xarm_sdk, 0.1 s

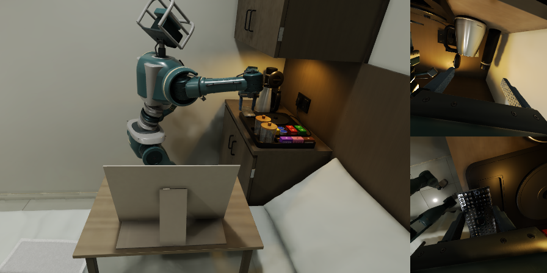R 478 -173 999, 0 0 -100, 93 -38 0, 63. L 466 67 1067, 97 -24 -1, 24 97 0, 104. Base. Camera -419 -1254 1494, 45 77 -45, 88 -47 7
right.set_servo_cartesian([477.7, -173.2, 998.8, -179.9, -0.2, 68.0])
right.set_gripper_position(488)
left.set_servo_cartesian([466.2, 66.6, 1067.2, 160.4, 89.4, 146.2])
left.set_gripper_position(806)
base.move(0.0, 0.0, 0.0)

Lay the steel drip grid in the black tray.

right.set_servo_cartesian([488.3, -172.1, 985.8, -180.0, -0.3, 68.0])
right.set_gripper_position(458)
left.set_servo_cartesian([466.3, 66.6, 1067.1, 159.0, 89.4, 144.9])
